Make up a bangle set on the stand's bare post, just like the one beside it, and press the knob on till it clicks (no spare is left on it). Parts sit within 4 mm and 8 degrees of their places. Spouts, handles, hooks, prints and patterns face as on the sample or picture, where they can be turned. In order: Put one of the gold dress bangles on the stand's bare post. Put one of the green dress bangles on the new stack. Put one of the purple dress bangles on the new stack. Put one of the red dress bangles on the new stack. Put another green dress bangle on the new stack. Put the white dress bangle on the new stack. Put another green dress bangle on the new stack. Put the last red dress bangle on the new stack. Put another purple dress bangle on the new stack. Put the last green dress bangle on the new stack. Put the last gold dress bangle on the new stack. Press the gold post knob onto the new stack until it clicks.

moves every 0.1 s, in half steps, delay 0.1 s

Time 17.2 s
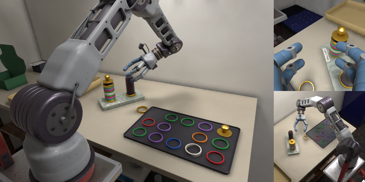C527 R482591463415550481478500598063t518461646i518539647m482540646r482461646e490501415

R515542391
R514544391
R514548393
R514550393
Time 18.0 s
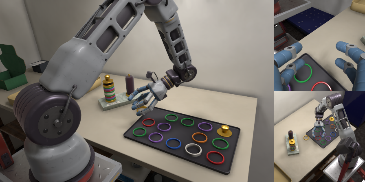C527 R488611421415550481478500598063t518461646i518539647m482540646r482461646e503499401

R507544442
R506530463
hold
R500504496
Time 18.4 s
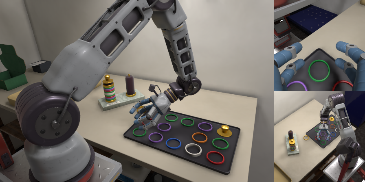C527 R490617412416550481478500598063t518461646i518539647m482540646r482461646e508502398

R500500500500500500500
hold
hold
R501508502
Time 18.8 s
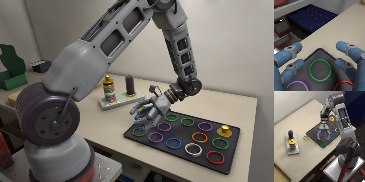C527 R490617412416550481478500598063t518461646i518539647m482540646r482461646e508502398

R501518502
R501532502
R500540500
R502540499
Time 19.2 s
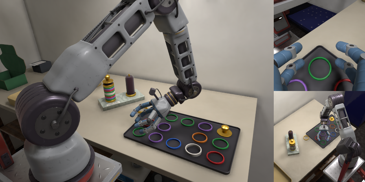C527 R490622412415550481478500598063t518461646i518539647m482540646r482461646e509505400

R500534500
R500522500
R500514500
hold
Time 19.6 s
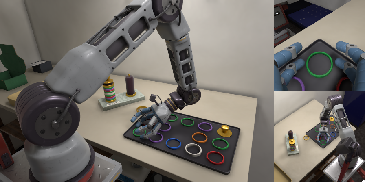C527 R490628412415550481478500597063t518461646i518539647m482540646r482461646e512510402

hold
Rt500502501i500498500m500498501r500502501
R500502500t500505501i500495500m500495501r500505501
Rt500505500
Rt500504500i500496500m500495500r500505500
Rm500495500
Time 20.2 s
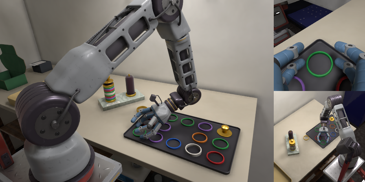C527 R490627412415550481478500598055t518465647i518536647m482539647r482463647e512510401

Rt500501500
Rt500503499i500496499m500496499r500504499
Rt500504499i500494499m500494499r500506499
Rt500499500i500500501m500495500r500503500
R500502500i500502500
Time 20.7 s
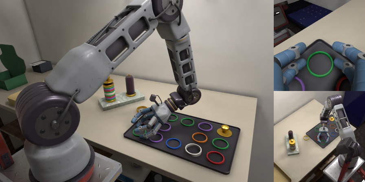C527 R490628412415550481478499598045t518469646i518530646m482537646r482466646e512510401

Ri500503500m500495500
R500500500m500495500
R500498500m500494500r500502500
R500486500
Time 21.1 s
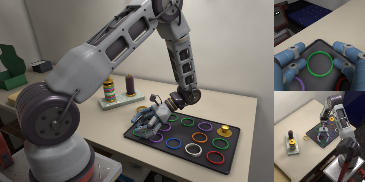C527 R490627412415550481478500598051t518466647i518533646m482535647r482465647e512510401

R499468503r500503500
R497440512
R497418528500504500500m500496499
R495404548500506500500r500504499
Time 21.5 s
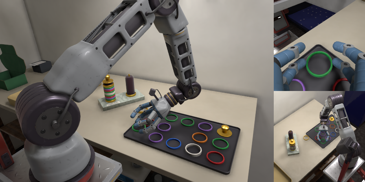C527 R490619414416550481478500598051t518466647i518533646m482534647r482465647e509506400

R492408567500508500500m500496499r500505499
R490416581498508501500m500496499
R489426590499510503500r500505499
R488436597501512502500r500505499
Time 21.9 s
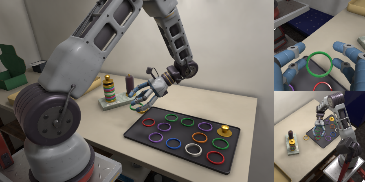C527 R487600430415550486484500599051t518466647i518533646m482534647r482465647e498494400

R486446602501512502500r500506499
R485454605500512500500m500495499
R486462609500512500500
R487466610501512502500
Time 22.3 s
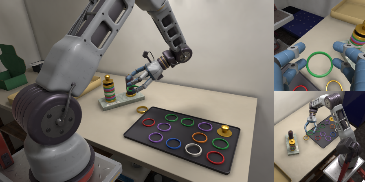C527 R485591448414550492491500600051t518466647i518533646m482534647r482466647e493493404

R486472613501512502500
R484478614500512500500r500506499
R484484614500512500500
R485492611501510502500m500494499r500507499
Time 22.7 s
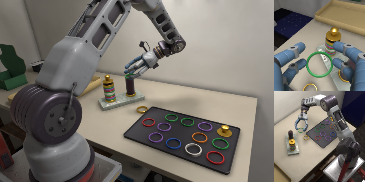C527 R482585471414550498498501600051t518466647i518533646m482534647r482466646e490497411

R487498604501508502500
R489502585502506499500
R493504560502506499500
R497502532
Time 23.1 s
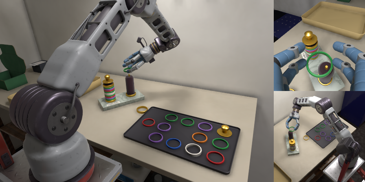C527 R479584490413550502502500600051t518466647i518533646m482534647r482466646e488505420

R499504513
hold
Rr500508499
Rm500493499
hold
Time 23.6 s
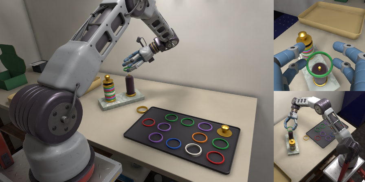C527 R479585493413550503504500600051t518466647i518533646m482534647r482466646e488507422

R500508500
R500520500
R499540498r500508500
R499558498
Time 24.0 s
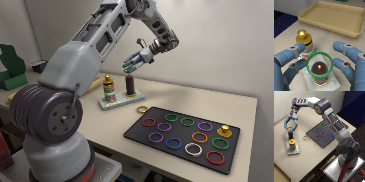C527 R479587493413550504504500600051t518466647i518533646m482534647r482466646e488508423

R499576498
R500584500m500492499r500508499
R500588500
R500588500r500508498
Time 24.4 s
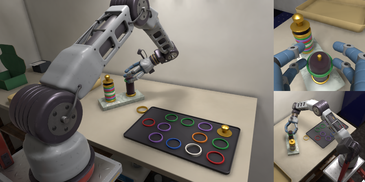C527 R478604493413550503504500600051t518466647i518533646m482534647r482466647e491518427

R498578501
R498564501
R500544500
R502528499m500491499
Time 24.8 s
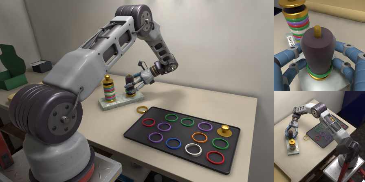C527 R478618493413550503504500600051t518466647i518533646m482534647r482466647e493526430

R500512500r500508498
hold
hold
hold
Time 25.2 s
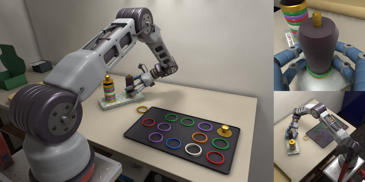C527 R478619493413550504504500600051t518466647i518533646m482534647r482466646e493527431

Rt500496500i500504500m500495499r500504499
Rm500496499r500503499
Rm500497499r500502499
hold
Rm500498500r500502500
Rm500499500r500501500
hold
Rm500499500r500501500
Rm500501500r500500501
R500498500t500499500i500501500m500502500r500499500
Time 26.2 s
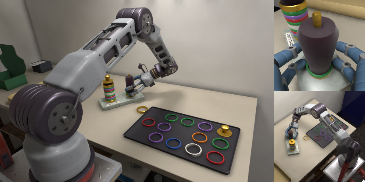C527 R478619493413550503504500600059t518463647i518537646m482535646r482464646e493527431

R500484500t500498500i500503500m500504500r500497500
R500464500m500504500r500497500
R500432500r500497500
R503406501
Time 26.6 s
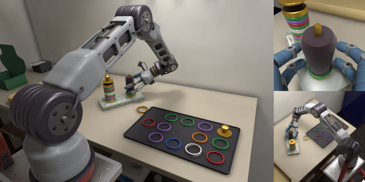C527 R478613493413550504504500600063t518461647i518539646m482539646r482462646e492522429

R502388499
R503388497
R507400475
R515422450498498501500
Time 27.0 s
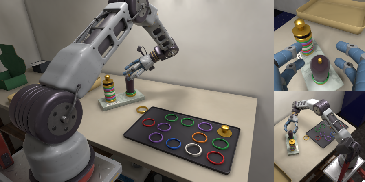C527 R479591491414550504504500600063t518461647i518540646m482539646r482461646e489509423

R524460420498496501500
R529492402500494500500
R533516392501492502500
R533522390501490502500
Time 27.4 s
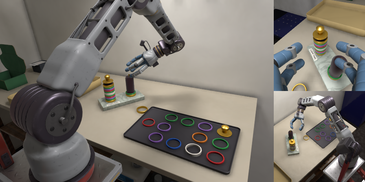C527 R484587476414550502502500600063t518461647i518540646m482539646r482461646e490501416

R532530392498488501500
R532530392499488498500
R532536394500488500500
R530536395500488500500
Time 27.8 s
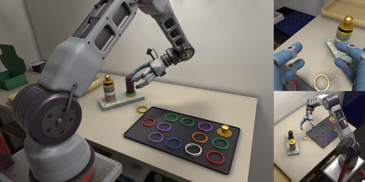C527 R490592454413550496495500600063t518461647i518540646m482539646r482461646e495498408

R531540397500488500500
R531540397499488498500
R531544397497488499500
R529546398497488499500
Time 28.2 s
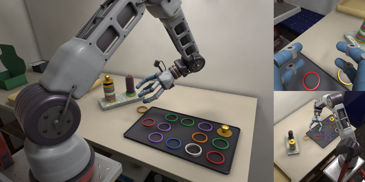C527 R497601430414550488486500599063t518461647i518540646m482539646r482461646e504499400

R530548399500490500500
R529550402500490500500
R526550410500490500500
R522548421499492498500
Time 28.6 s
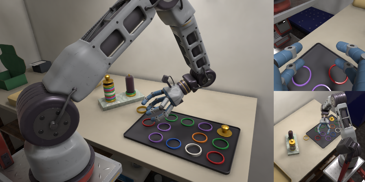C527 R503610413415549483481500598063t518461647i518540646m482539646r482461646e510501395

R516538443
R511528465
R506514484500498500500
R502504495
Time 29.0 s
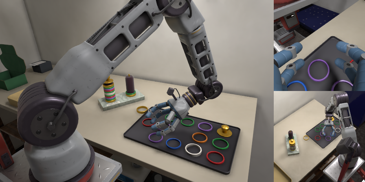C527 R506617402415550481478500598063t518461647i518540646m482539646r482461646e516505390

hold
hold
hold
R500508500
R500518500
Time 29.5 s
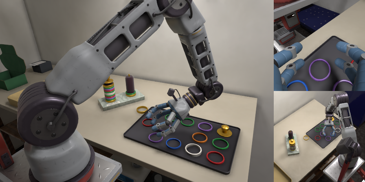C527 R506617402415550481478500598063t518461647i518540646m482539646r482461646e516506390

R502530499
R501538497
R499540498
R500534500
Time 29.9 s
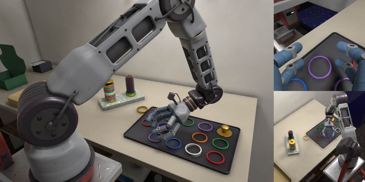C527 R506622402415550481478500598063t518461647i518540646m482539646r482461646e518510391

R500522500
R500514500
R500506500
hold
